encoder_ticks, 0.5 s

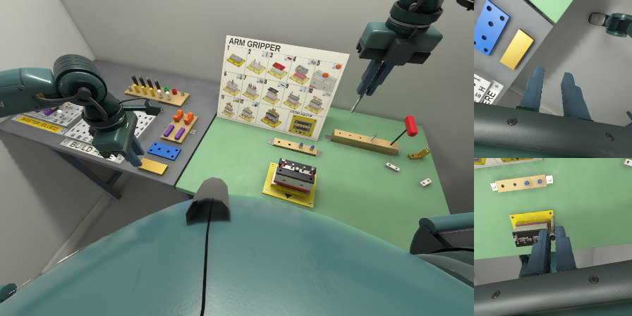R joints 106 65 -94 101 -81 100 55, 442 -341 306, 0 -1 -100, -32 -95 1, 8. L joints 91 54 -98 117 -92 84 -26, 399 210 182, 0 0 -100, -100 -1 0, 24. Torso joints 497. Base. Head -6 55. Camera 101 -8 564, 57 -6 -82, -11 -99 0
3260,2785,977,3202,1122,3181,2679,8,3089,2662,933,3385,996,3001,1752,24,497,0,0,2048,1978,2673

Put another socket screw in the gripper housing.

3260,2663,981,3387,1175,3119,2952,0,3089,2662,933,3385,996,3001,1752,24,497,0,0,2048,1978,2672
